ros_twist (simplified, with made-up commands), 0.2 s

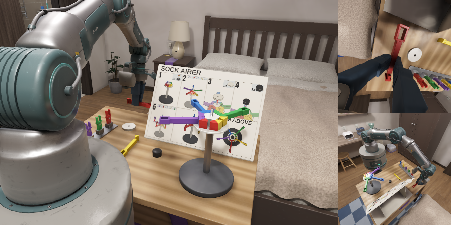R 573 370 76, -20 -6 -98, -92 -32 21, 11. Camera -121 -410 543, 69 58 -44, 65 -76 1

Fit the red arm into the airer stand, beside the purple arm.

twist: {linear: {x: -0.018, y: -0.013, z: 0.221}, angular: {x: 0.00, y: 0.00, z: 0.00}}
gripper: {position: 0.000}
